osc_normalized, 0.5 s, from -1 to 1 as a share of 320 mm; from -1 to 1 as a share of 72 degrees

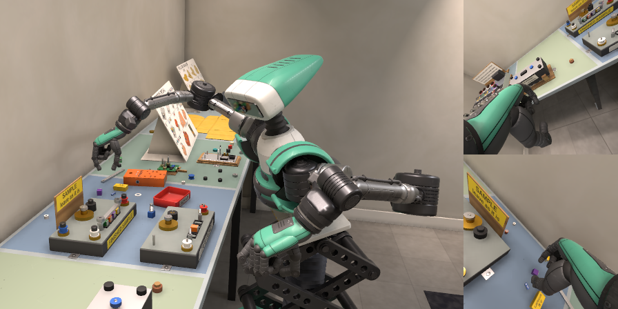R 634 -166 117, 1 4 -100, 100 -4 1, 18, tips 15 24 124, 15 69 125, 6 43 74, -10 40 66, -22 39 59. L 283 580 167, 1 0 -100, -99 16 -1, 23, tips 16 -20 107, 17 -73 108, 6 -43 74, -10 -40 66, -22 -39 60. Base. Camera 509 1290 663, -19 -93 -33, -98 18 5

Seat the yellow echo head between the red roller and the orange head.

[0.235, -0.174, -0.062, -0.016, 0.017, -0.537, 0.63, 0.000, 0.000, 0.000, 0.000, 0.000, 0.000, 0.000, 0.000, 0.000, 0.000, 0.000, 0.000, 0.000, 0.000, 0.000, 0.000, 0.000, 0.000, 0.000, 0.000, 0.000, 0.52, 0.000, 0.000, 0.000, 0.000, 0.000, 0.000, 0.000, 0.000, 0.000, 0.000, 0.000, 0.000, 0.000, 0.000, 0.000, 0.000, 0.000, 0.000]
